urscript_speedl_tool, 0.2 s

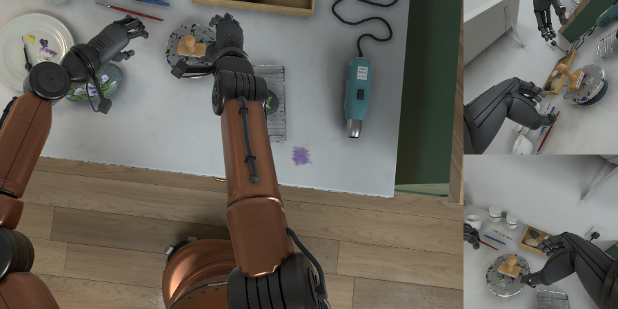R -40 739 284, -42 88 21, 34 -6 94, 60, tips 12 3 105, 18 75 106, 3 75 105, -11 76 103. L -198 811 307, 29 90 32, -60 43 -67, 36, tips 13 -15 104, 18 -64 105, 3 -64 105, -11 -64 103. Camera 922, 0 100 9, 100 0 0

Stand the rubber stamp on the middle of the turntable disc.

halt
